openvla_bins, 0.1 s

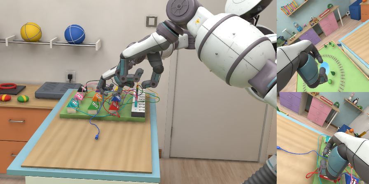R -141 21 1813, -5 97 23, -99 -8 14, 8, tips 24 38 133, 26 78 135, 9 55 93. L -2 -10 1027, -5 96 29, 99 7 -7, 7, tips 24 -38 133, 26 -78 135, 8 -54 93. Base. Camera 688, 5 -96 -28

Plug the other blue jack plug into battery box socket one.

125 136 111 115 126 130 17 128 128 128 128 128 128 128 128 128 128 128 128 128 128 128 16 128 128 128 128 128 128 128 128 128 128 128 128
